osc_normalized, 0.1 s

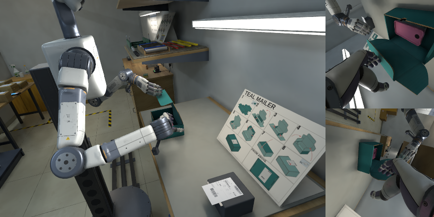R 423 -252 1062, 77 35 -53, -41 91 -1, 64, tips 15 7 125, 21 86 125, 4 87 126, -13 87 122, -27 89 109. L 423 57 1151, 95 1 -32, 7 97 24, 66, tips 15 -7 124, 21 -89 125, 4 -87 125, -13 -87 122, -28 -89 109. Base. Camera 223 -959 1540, 18 87 -45, 96 -26 -11

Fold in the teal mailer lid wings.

[0.006, 0.088, 0.000, 0.000, 0.000, 0.000, -0.34, 0.000, 0.000, 0.000, 0.000, 0.000, 0.000, 0.000, 0.000, 0.000, 0.000, 0.000, 0.000, 0.000, 0.000, 0.000, -0.010, 0.084, -0.053, 0.043, 0.117, -0.030, -0.36, 0.000, 0.000, 0.000, 0.000, 0.000, 0.000, 0.000, 0.000, 0.000, 0.000, 0.000, 0.000, 0.000, 0.000, 0.000, 0.000, 0.000, 0.000]
